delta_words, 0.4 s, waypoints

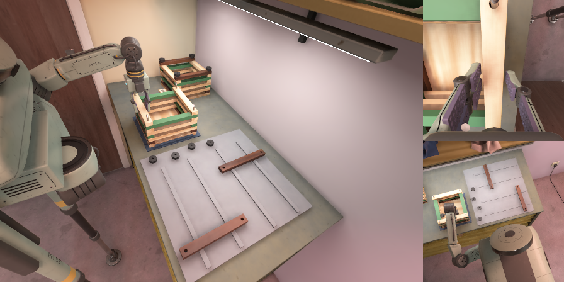R -260 516 724, 0 100 0, -87 0 -49, 38. Base. Camera 674, 7 69 72, 100 -10 0

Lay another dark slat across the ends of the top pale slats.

R right 37 up 60 near 12 ccw 6 B500500500
